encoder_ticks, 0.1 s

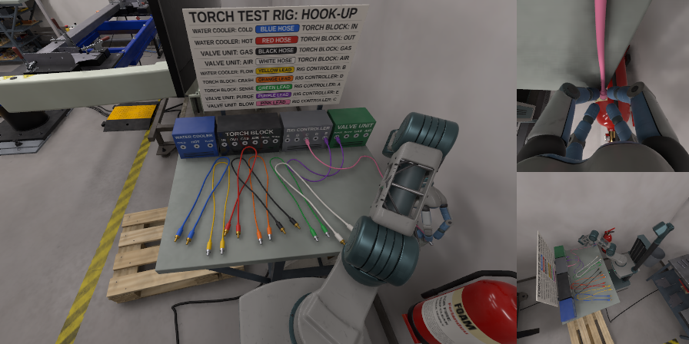R joints 46 -12 48 94 65 58 41, 277 -427 26, -71 -9 -70, -40 -77 51, 22, tips 0 -20 157, 22 0 158, 0 21 158, -21 0 158. Torso joints 577. Base. Head -6 49. Camera 18 156 687, 66 -7 -75, -10 -100 0
2576,1915,2598,3113,2793,2709,2513,22,0,-20,157,22,0,158,0,21,158,-21,0,158,577,0,0,2048,1983,2601

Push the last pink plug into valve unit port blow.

2577,1916,2600,3114,2789,2705,2518,10,0,-14,155,11,0,153,0,12,153,-11,0,153,577,0,0,2048,1982,2601
